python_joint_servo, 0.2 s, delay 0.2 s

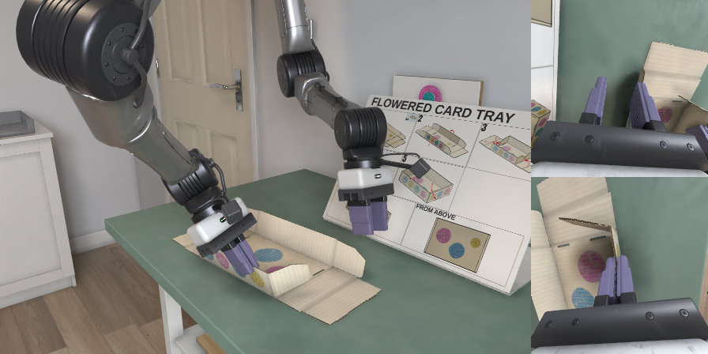R joints -34 36 -63 96 -57 -64 -32, -4 -223 45, 52 -18 -83, -66 -70 -26, 1. L joints 6 1 -73 82 6 -66 -150, 208 -139 77, 9 -28 -96, -68 -72 14, 33. Torso joints 706. Base. Camera 86 -909 417, -7 95 -30, 100 7 -3
right.servo_j([-0.588, 0.625, -1.100, 1.682, -1.003, -1.119, -0.562])
right.gripper.move(0.001)
left.servo_j([0.113, 0.023, -1.277, 1.440, 0.111, -1.154, -2.621])
left.gripper.move(0.033)
torso.move(0.706)
base.move(0.000, 0.000, 0.000)

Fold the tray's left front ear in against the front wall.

right.servo_j([-0.588, 0.625, -1.100, 1.681, -1.001, -1.119, -0.564])
right.gripper.move(0.000)
left.servo_j([0.168, -0.065, -1.279, 1.154, 0.181, -1.016, -2.674])
